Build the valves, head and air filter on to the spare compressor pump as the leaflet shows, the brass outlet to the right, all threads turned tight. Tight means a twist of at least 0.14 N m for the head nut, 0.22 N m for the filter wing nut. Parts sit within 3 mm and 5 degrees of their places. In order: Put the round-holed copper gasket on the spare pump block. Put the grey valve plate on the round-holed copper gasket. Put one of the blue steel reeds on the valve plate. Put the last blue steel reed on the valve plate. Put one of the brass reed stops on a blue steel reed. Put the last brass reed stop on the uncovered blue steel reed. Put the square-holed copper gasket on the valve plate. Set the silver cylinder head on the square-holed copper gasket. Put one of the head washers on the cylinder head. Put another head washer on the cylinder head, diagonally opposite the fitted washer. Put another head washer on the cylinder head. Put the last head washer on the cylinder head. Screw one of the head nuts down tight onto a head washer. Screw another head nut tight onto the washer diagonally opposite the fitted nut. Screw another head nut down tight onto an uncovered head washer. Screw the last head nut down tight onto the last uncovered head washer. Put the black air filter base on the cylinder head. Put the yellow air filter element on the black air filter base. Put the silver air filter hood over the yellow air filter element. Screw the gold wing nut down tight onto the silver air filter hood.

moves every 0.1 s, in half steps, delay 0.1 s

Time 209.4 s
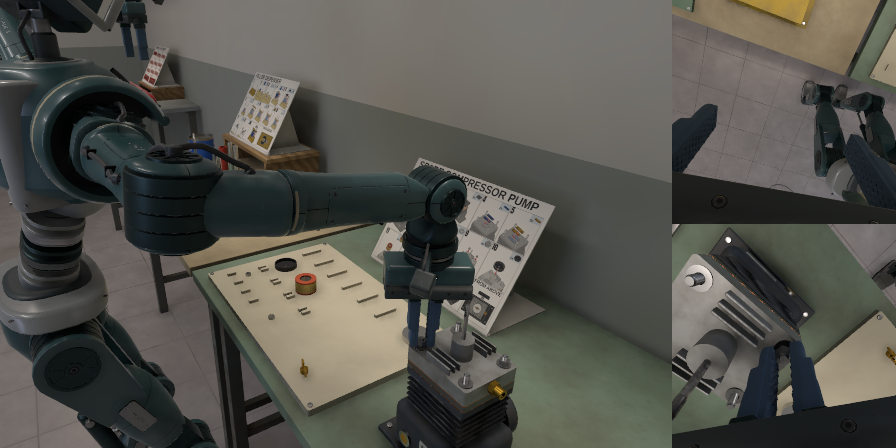C524 R529605389501600501401501515012e460540356 L371526580499600501559501420110e305488548

R499502497499616502500
R499502497499616502500
R499502497499616502500
R498502499500614500500
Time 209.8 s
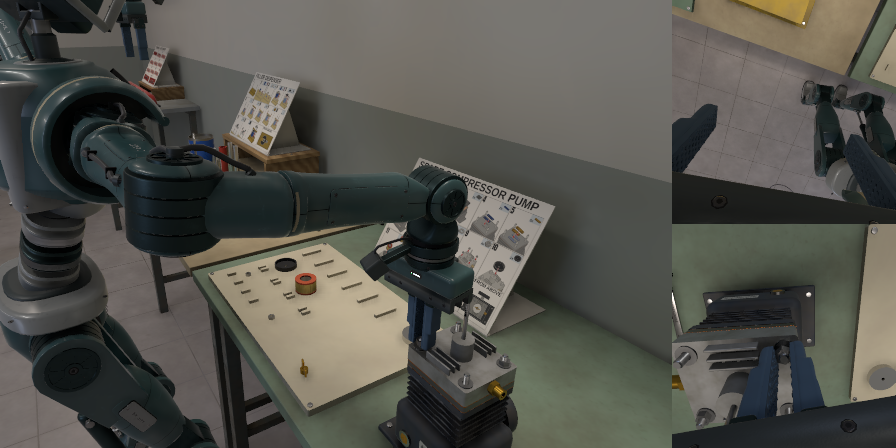C524 R529605389501600501444500583012e460541356 L371526580499600501559501420110e305489548

R498502499500614500500
R498502499499616502500
R498502499501616503500e500506500 Le500498500
R498502499502614501500
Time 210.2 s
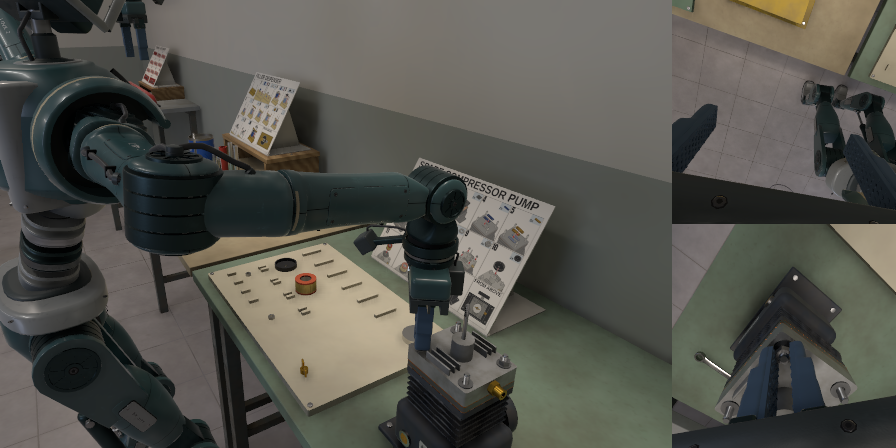C524 R529605389502600501513499599012e460540356 L371526580499600501559501420110e305489548

R498502499499614502500
R498500499499614502500
R500500500500614500500
R500500500500616500500
